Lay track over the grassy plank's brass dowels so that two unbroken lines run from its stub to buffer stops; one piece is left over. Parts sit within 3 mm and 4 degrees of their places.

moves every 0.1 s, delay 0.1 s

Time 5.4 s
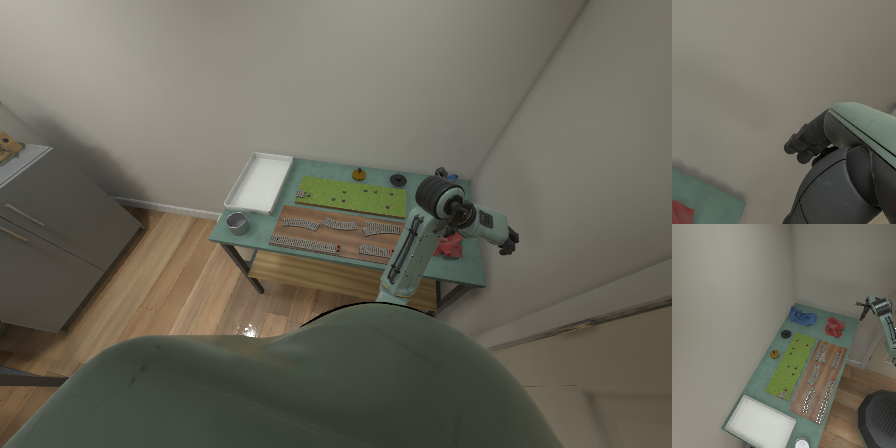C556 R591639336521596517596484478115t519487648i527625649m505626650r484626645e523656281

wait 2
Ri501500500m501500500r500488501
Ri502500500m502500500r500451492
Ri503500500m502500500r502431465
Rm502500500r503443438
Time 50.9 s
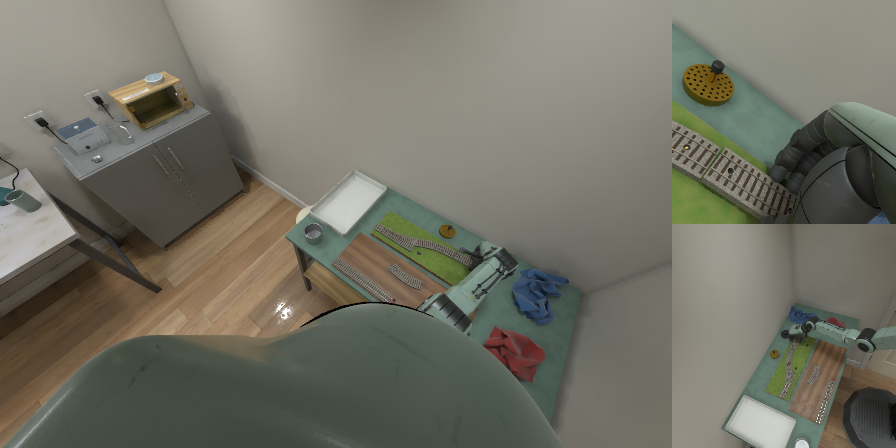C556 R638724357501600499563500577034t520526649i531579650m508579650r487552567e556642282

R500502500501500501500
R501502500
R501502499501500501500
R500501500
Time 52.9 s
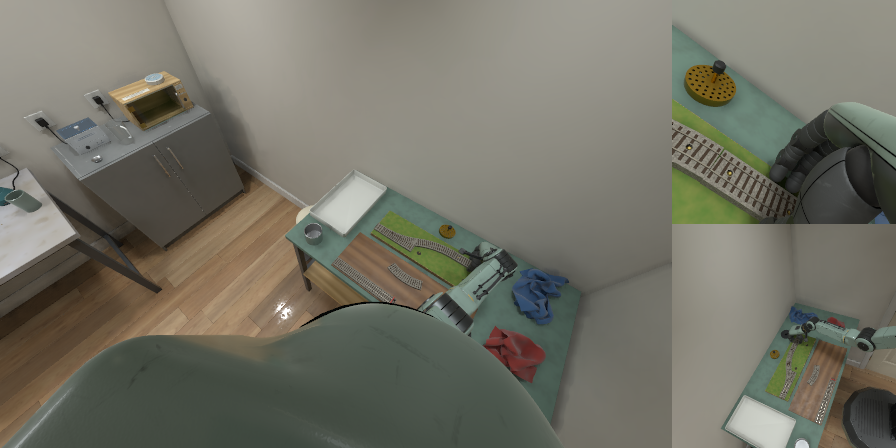C556 R638725358499600501563500577037t520525649i531581650m508581650r487552567e557641282

R500488500t500493500i500511500m500509500r500497507
R498486499501500499500t500495500m500508500r500497508
R495485498504499496500t500499500r500498508
R489487496507499492500t500502500
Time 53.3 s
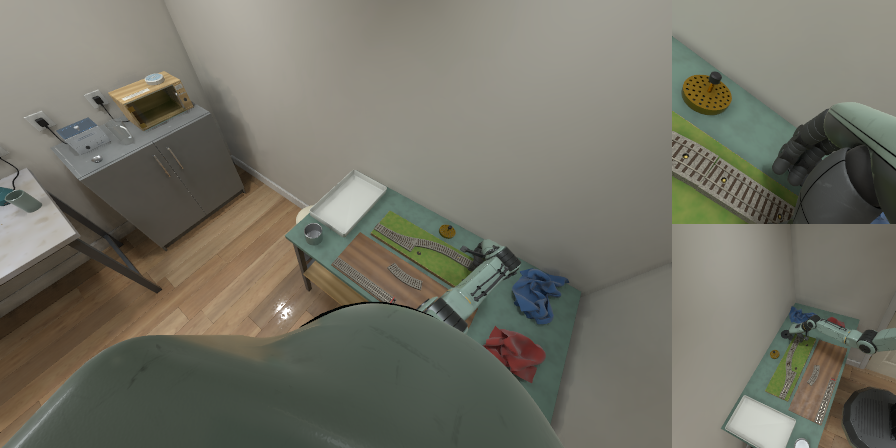C556 R637720357501600502563498578053t520519649i531591650m508591650r487549575e554644281

R482490494510499489500r500500503
R474493493512497487500
R469494492513496486500r500500501
R465496490514497487500
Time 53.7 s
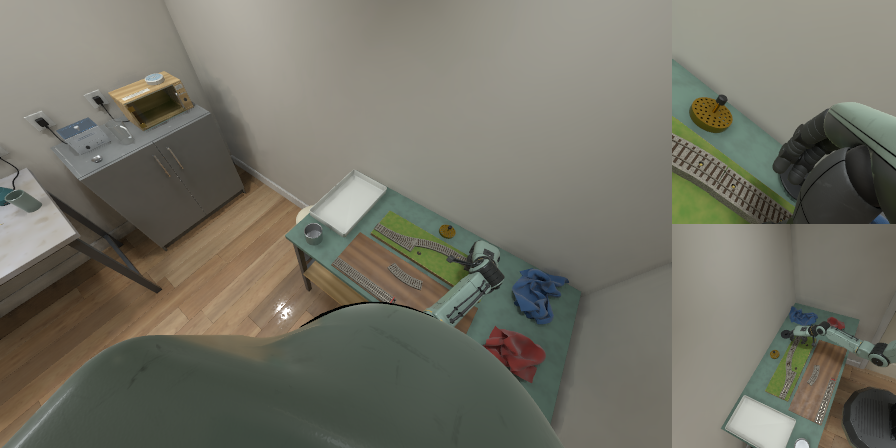C556 R629715356518597518558475577051t520521649i531592650m508591650r487548579e539655270

R458497489514496489500
R452498489512496491500
R448498490509497496500
R444499492506498501500
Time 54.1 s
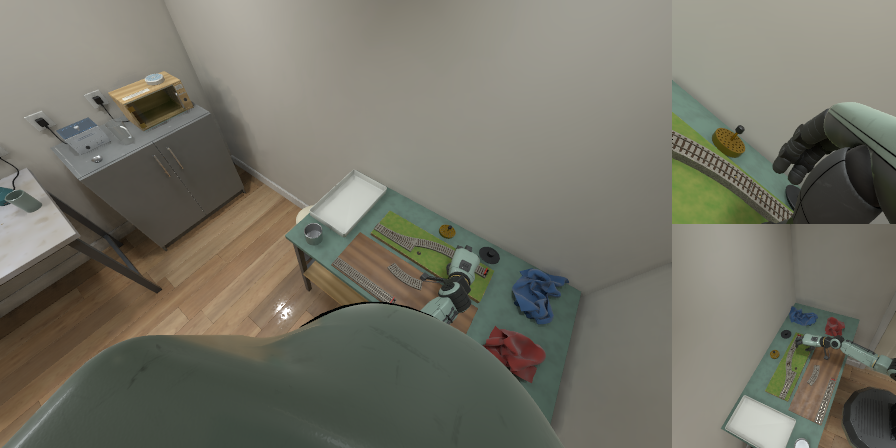C556 R610713352531588536549453573051t520521649i531592650m508591650r487548579e518664254

R442501496503499504500
R443501498501500505500
R449501501500501505500
R455503503500502505500
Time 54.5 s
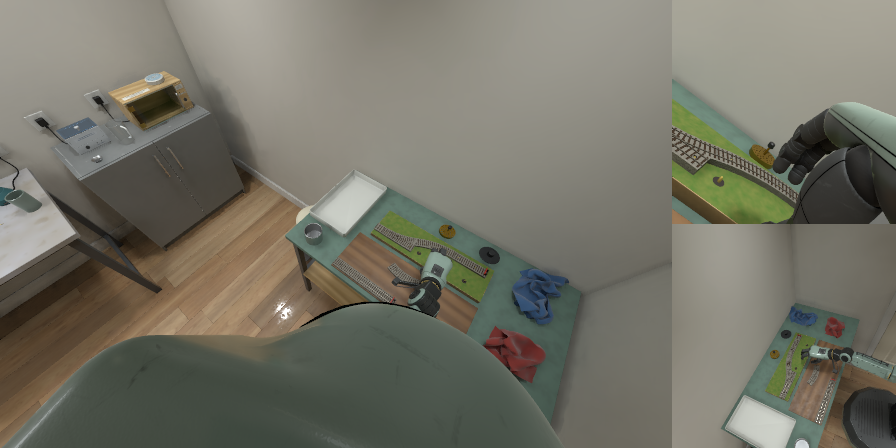C556 R586712350527588540551452572051t520521649i531592650m508591650r487548579e502665242

R458503504499502506500
R458503504497502507500
R459502504495502507500
R455502502492502508500
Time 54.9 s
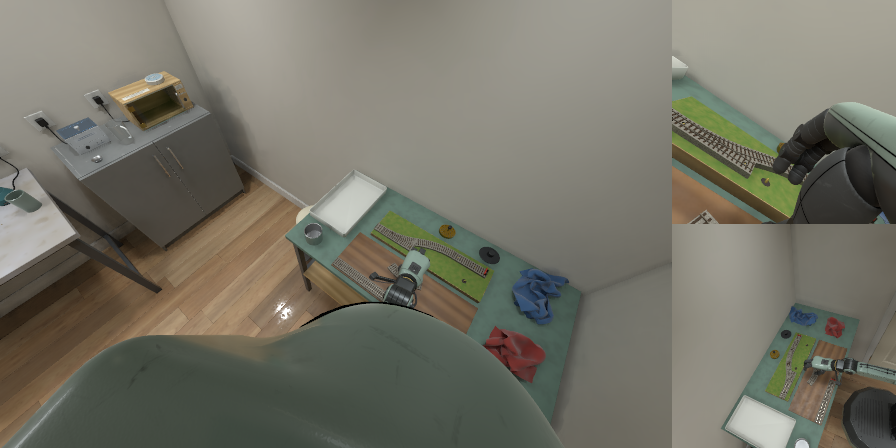C556 R566714351520591536557459571051t520521649i531592650m508591650r487548579e497665233

R448503499489502510500
R446504495486501511500
R448506491484500510500
R454508489485499508500
